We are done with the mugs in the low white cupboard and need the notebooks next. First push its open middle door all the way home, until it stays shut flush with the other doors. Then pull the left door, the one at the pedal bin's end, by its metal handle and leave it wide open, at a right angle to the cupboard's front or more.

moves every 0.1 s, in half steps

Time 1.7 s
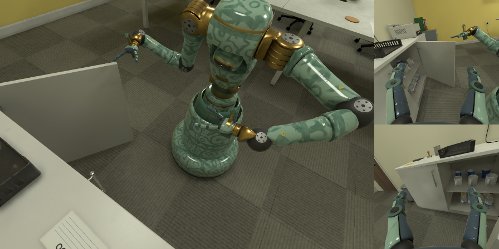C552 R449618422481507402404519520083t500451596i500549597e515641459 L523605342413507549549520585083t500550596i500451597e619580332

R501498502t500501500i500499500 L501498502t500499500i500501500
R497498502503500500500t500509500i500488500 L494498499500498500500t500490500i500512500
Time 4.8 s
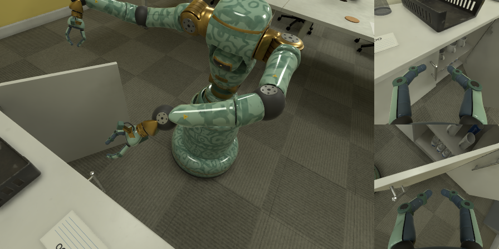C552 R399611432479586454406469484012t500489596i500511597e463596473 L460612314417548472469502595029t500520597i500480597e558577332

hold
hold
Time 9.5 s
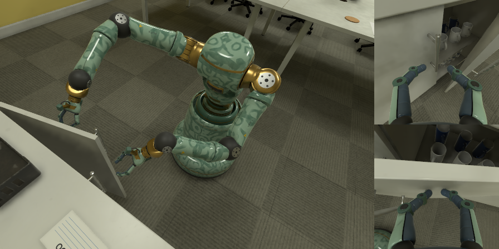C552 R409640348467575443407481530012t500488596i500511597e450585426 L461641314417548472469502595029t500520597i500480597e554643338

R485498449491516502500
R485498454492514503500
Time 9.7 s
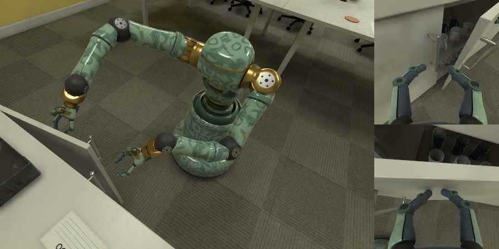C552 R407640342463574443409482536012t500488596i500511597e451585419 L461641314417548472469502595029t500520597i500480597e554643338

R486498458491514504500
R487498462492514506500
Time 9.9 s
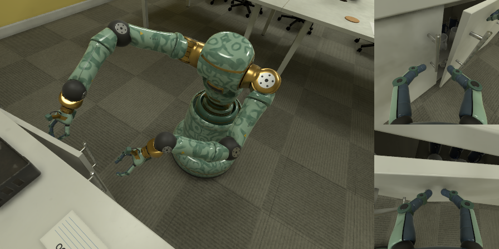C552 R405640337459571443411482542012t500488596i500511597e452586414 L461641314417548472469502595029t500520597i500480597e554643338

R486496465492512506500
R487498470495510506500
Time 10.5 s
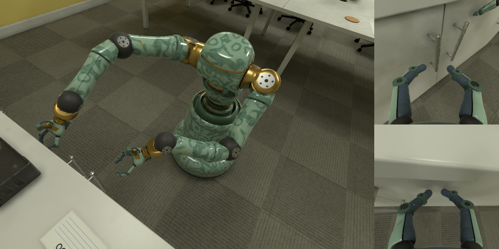C552 R400641328450566444416481551012t500488596i500511597e454591404 L461641314417549472469502595029t500520597i500480597e554643338

hold
hold
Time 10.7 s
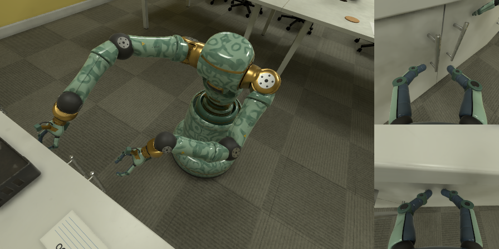C552 R400640328450565444417481552012t500488596i500511597e454591404 L461641314417548472469502595029t500520597i500480597e554643338

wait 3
R505496504
hold
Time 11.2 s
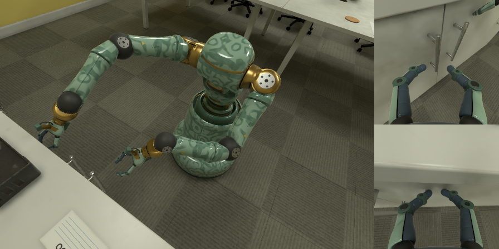C552 R400640328450565444417481552012t500488596i500511597e454591404 L461641314417548472469502595029t500520597i500480597e554643338

R505498504
hold
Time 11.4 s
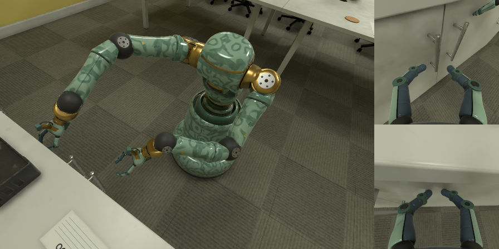C552 R400640328450565444417481552012t500488596i500511597e454591404 L461641314417548472469502595029t500520597i500480597e554643338

hold
R510496513t500497500i500503500 L490504497
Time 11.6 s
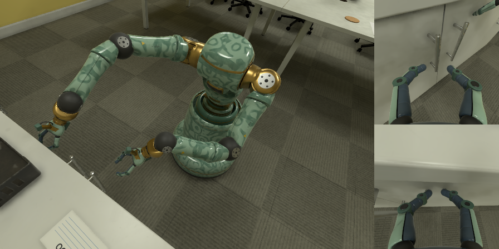C552 R401640329450566444417481552012t500488596i500511597e454591404 L460641314417548472469502595029t500520597i500480597e554643338

R518496527t500485500i500515500e492490529 L478512494
R527496542499502498500t500473500i500527500e484490552 L464520489
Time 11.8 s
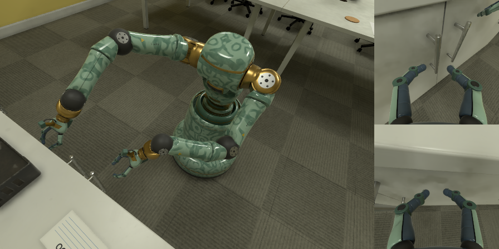C552 R402640332450566444417481552026t500481597i500518597e453589407 L457643313417549472469502595029t500520597i500480597e552642339

R531494554499502496500t500468500i500535500e483488565 L454526485
R533494570499506488500t500475499i500527499e485486574 L450528483
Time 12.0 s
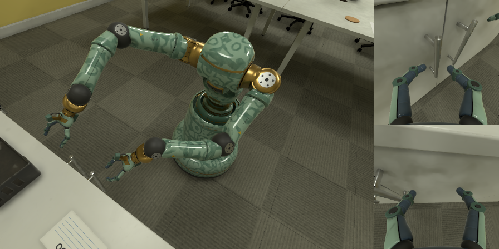C552 R405640338451566444417483553069t500459598i500540599e451587415 L451647311417549472469502595029t500520597i500480597e548640340

R534496582498510484500e488490581 L454526485500498500500
R529498588498510481500e492498586 L462522489
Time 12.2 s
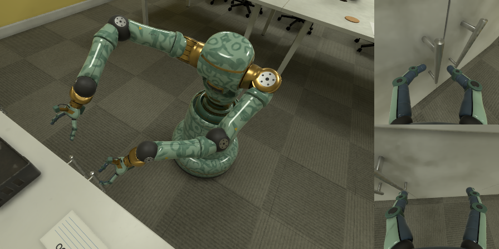C552 R409640348453569445418489556083t500451596i500548597e450586424 L446650309417549472469502595029t500520597i500480597e543636342

R523500588500508483500e496508588 L470518490500500500500
R516498578499508486500 L477512492
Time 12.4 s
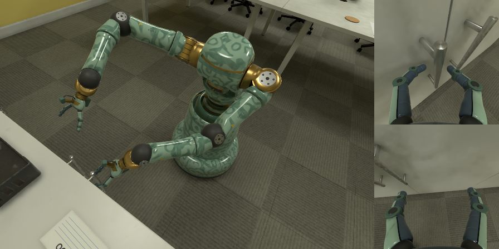C552 R411640357456572446419494559083t500451596i500549597e449587435 L443652308417549472469502595029t500520597i500480597e538633344

R511500564500508487500 L484510495
R506500548500506490500 L493506498
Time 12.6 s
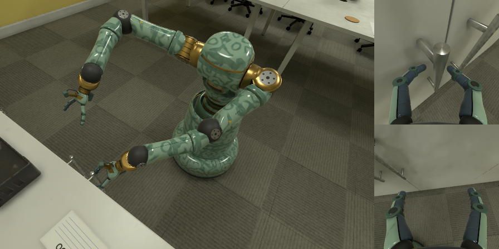C552 R411640363458574447421498561083t500451596i500549597e449588442 L441653307417549472469502595029t500520597i500480597e534629347

R507500532
R505500516500500497500
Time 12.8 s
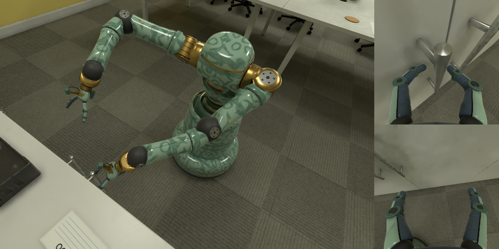C552 R412640366458574448421499562083t500451596i500549597e450590446 L441653307417549472469502595029t500520597i500480597e533627347

hold
R501496502
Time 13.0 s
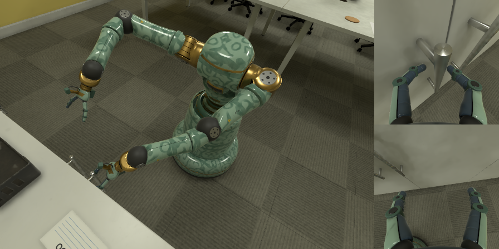C552 R411640366459575448421500562083t500451596i500549597e450590446 L441653307417549472469502595029t500520597i500480597e533627347

hold
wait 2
R502498499 L505496504
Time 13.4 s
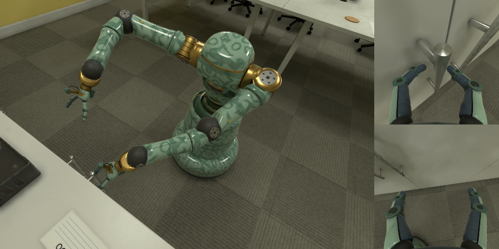C552 R411640366459575448421500562083t500451596i500549597e450590447 L441653307417549472469502595029t500520597i500480597e533628347

L506494505
hold
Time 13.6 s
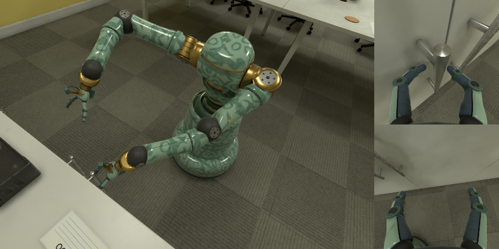C552 R411640366459575448421500562083t500451596i500549597e450590446 L441653307417549472469502595029t500520597i500480597e534628347

hold
hold
Lt500495500i500505500
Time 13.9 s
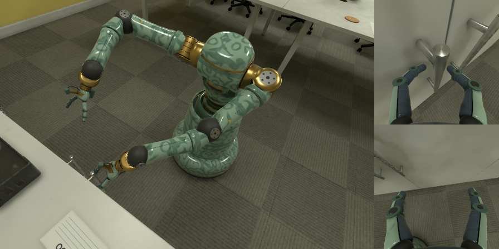C552 R411640366459575448421500562083t500451596i500549597e450590446 L441653307417549472469502595029t500520597i500480597e534628347

hold
Lt500495500i500505500
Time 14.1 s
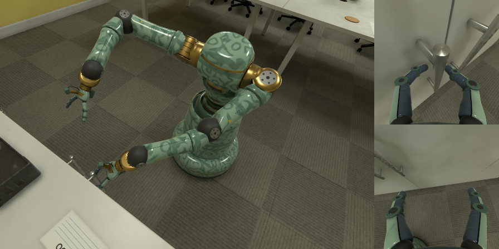C552 R411640366459575448421500562083t500451596i500549597e450590446 L441653307417549472469502595022t500516597i500484597e534628347

Lt500495500i500505500
Lt500495500i500505500
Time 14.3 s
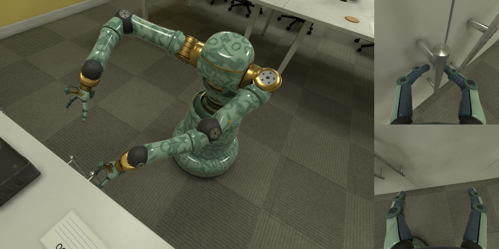C552 R411640366459575448421500562083t500451596i500549597e450590446 L441653308417549472469502595017t500514597i500486597e534628347

Lt500495500i500505500
Lt500495500i500505500
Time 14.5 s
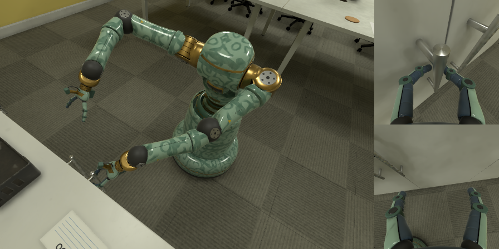C552 R411640366459575448421500562083t500451596i500549597e450590446 L441653308417549472469502595011t500510597i500489597e534628347

Lt500495500i500505500
Lt500495500i500505500
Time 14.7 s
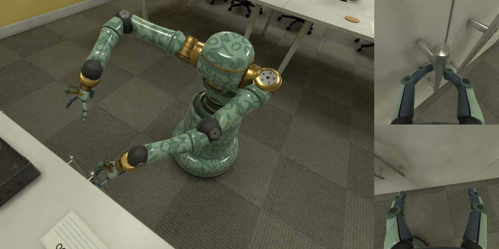C552 R411640366459575448421500562083t500451596i500549597e450590446 L441653308417549472469502595005t500507597i500492597e534628347

Lt500495500i500505500
Lt500495500i500505500
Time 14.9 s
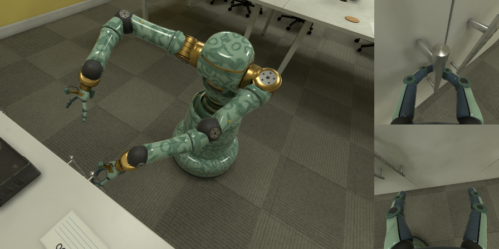C552 R411640366459575448421500562083t500451596i500549597e450590446 L441653308417549472469502595000t500506597i500494597e534628347

Lt500498499i500503499
Lt500489493i500515491
Lt500477482i500530473
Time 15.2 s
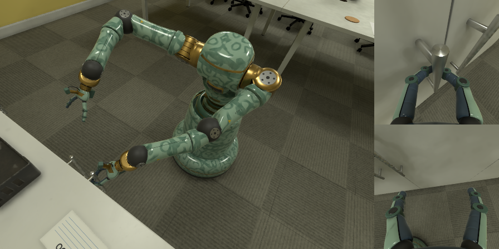C552 R411640366459575448421500562083t500451596i500549597e450590446 L441653308417549472469502595000t500505597i500497596e534628347

Lt500469468i500534452
Lt500472474i500532463
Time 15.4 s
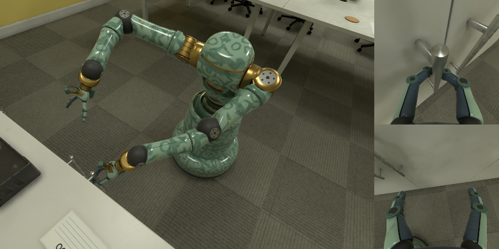C552 R411640366459575448421500562083t500451596i500549597e450590446 L441653308417549472469502595000t500504596i500500593e534628347

Lt500469464i500532451
Lt500469465i500532453
L509496506500502497500i500532452
L513496510502506496500i500532453
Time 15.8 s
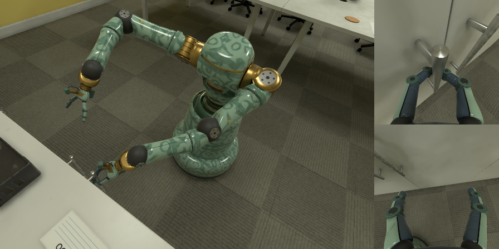C552 R411640366459575448421500562083t500451596i500549597e450590446 L441653308418550472469502595000t500504595i500500593e534628347

L519496516504510492500
L525496524504514489500
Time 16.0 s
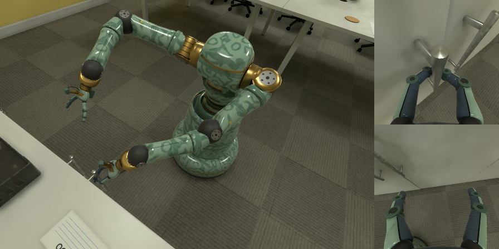C552 R411640366459575448421500562083t500451596i500549597e450590446 L442653309418552476473502596000t500504595i500500593e535629346

L532498533505518484500
L541498542506524481500t500497498i500504499
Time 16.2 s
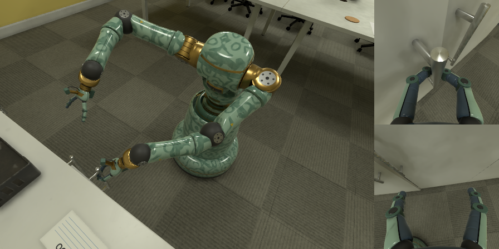C552 R411640366459575448421500562083t500451596i500549597e450590446 L444653313420557482479501598000t500504595i500500593e538632344

L548498544506528478500t500482488i500522483
L552498546504530479500t500473473i500532460
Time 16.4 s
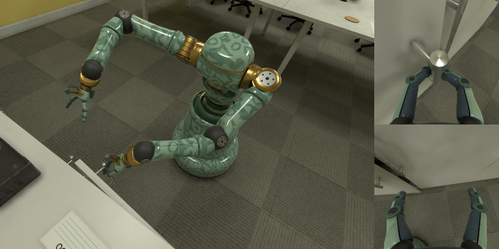C552 R411640366459575448421500562083t500451596i500549597e450590446 L448653317423563491489500599000t500504595i500498595e541634342

R501498502 L556500548502532479500t500470467i500533448
L559500549500534480500i500533449
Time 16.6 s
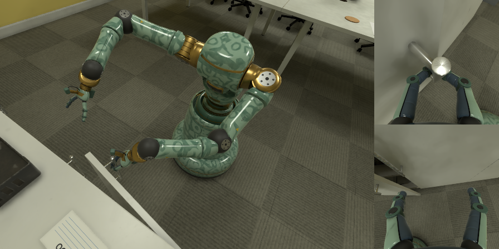C552 R411640366459575448421500562083t500451596i500549597e450590446 L454653323427569500501500600000t500504595i500501593e545636340

L562500549498534484500i500532452e537514480
L566500548498536487500i500531454
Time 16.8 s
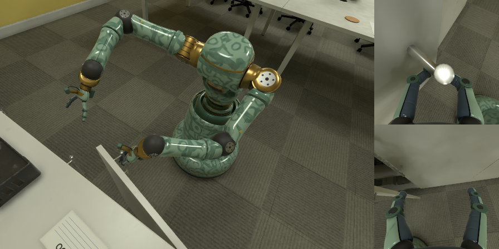C552 R411640366459575448421500562083t500451596i500549597e450590446 L460653328432573509513500599000t500505595i500501592e549638338

L570500547497538490500
L575498547498538491500
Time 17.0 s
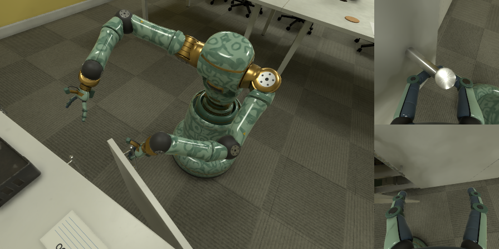C552 R411640366459575448421500562083t500451596i500549597e450590446 L467653334437576517526501596000t500506594i500502592e554640336

L580498547500538493500
L585498547499538496500
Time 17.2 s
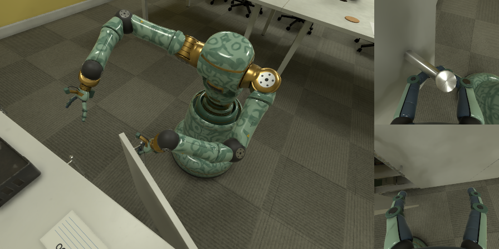C552 R411640366459575448421500562083t500451596i500549597e450590446 L475653339442577525540500592000t500506594i500502592e559642335

L592500543500538500500
L600500543504536502500
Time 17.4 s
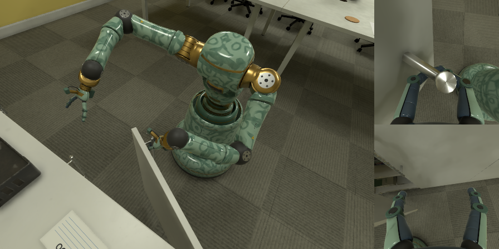C552 R411640366459575448421500562083t500451596i500549597e450590446 L484653345446577533552500586000t500506594i500502592e566645334

L604498539506534505500
L606498535508532507500
